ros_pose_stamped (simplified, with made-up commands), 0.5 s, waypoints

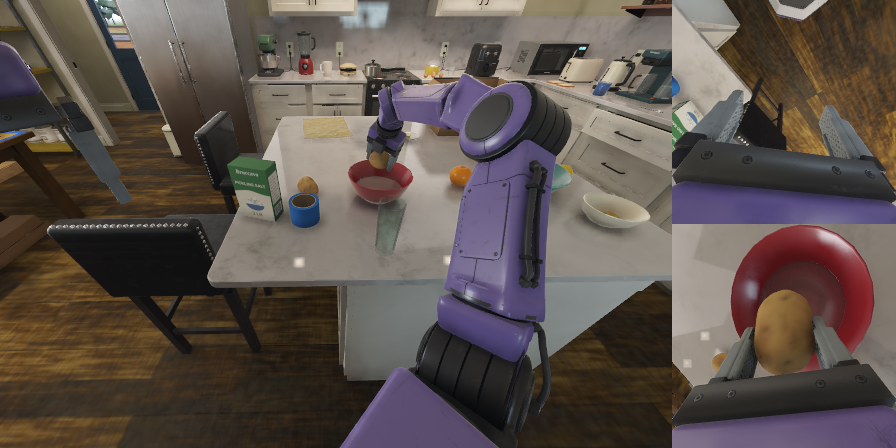R 503 -681 151, 30 -31 -90, -95 -15 -26, 65. L 424 -13 359, 0 0 -100, 0 100 0, 94. Camera 109 -62 494, 53 -56 -64, -73 -69 0
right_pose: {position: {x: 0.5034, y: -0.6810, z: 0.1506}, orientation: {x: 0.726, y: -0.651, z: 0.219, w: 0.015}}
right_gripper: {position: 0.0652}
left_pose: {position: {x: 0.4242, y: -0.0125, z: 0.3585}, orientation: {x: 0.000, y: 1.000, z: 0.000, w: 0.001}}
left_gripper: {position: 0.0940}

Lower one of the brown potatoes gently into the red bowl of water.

right_pose: {position: {x: 0.5165, y: -0.6849, z: 0.0918}, orientation: {x: 0.767, y: -0.591, z: 0.247, w: 0.039}}
right_gripper: {position: 0.0604}
left_pose: {position: {x: 0.4240, y: -0.0124, z: 0.3585}, orientation: {x: 0.000, y: 1.000, z: 0.000, w: 0.001}}
